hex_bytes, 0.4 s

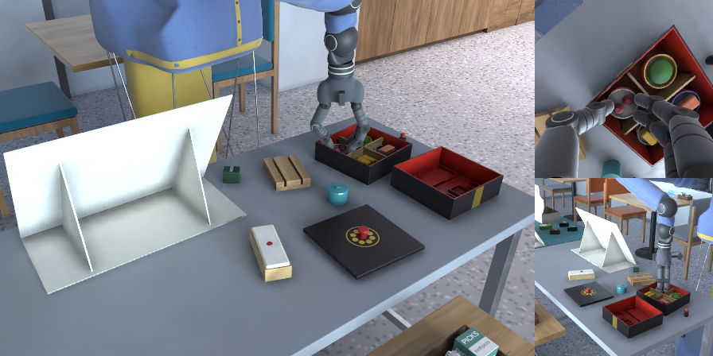R 184 601 1165, 7 100 1, 100 -6 -6, 32, tips 0 -28 177, 15 26 179, -15 27 178. Camera 653, 0 52 85, 100 0 0

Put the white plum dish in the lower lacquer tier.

800800800800800800C488007A7818800841813800841813
